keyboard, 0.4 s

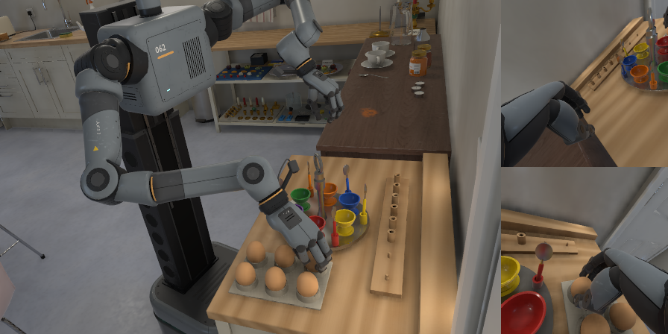R 48 608 645, 18 98 10, 51 -1 -86, 33, tips 17 23 123, 26 71 124, 6 73 124, -13 40 62. L 150 493 1095, 0 100 -1, -81 0 58, 23, tips 17 -27 123, 25 -66 125, 6 -66 124, -13 -41 67. Base. Camera 655, -7 50 86, 99 14 0

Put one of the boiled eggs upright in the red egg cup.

R> r7 x15 thumb 0 -1 0 index 0 2 0 middle 0 1 0 ring 0 1 -3
